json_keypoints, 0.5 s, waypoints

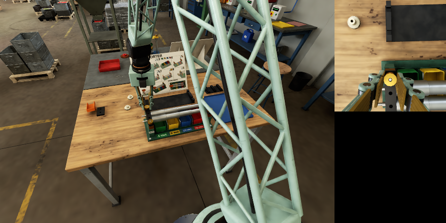R 708 142 151, 0 0 -100, -16 -99 0, 28. Base. Head -15 45. Camera 59 189 738, 68 -18 -71, -26 -97 0
{"arm": {"points": [708.1, 142.0, 270.6, 711.9, 165.6, 150.6, 704.1, 118.2, 150.7]}, "base": [0.0, 0.0, 0.000], "head": [-0.260, 0.785]}

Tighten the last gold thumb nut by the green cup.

{"arm": {"points": [708.3, 141.9, 270.8, 724.3, 153.5, 150.8, 691.9, 130.2, 150.8]}, "base": [0.0, 0.3, 0.000], "head": [-0.262, 0.785]}
